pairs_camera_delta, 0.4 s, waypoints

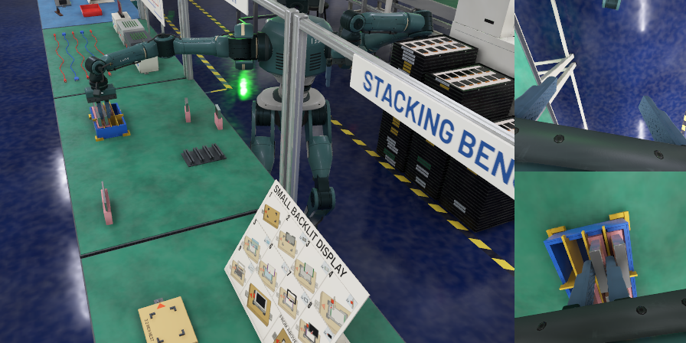R -612 -226 1929, 0 83 55, -92 22 -33, 16. L 301 -303 1636, 0 83 55, 100 -1 3, 110. Base. Camera 960, 0 -83 -55

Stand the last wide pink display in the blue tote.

R: position x=-2 y=-36 z=-30 rotation rx=+0.1 ry=+0.6 rz=+0.9 | base forward=+0 left=+0 turn_left=+0.0
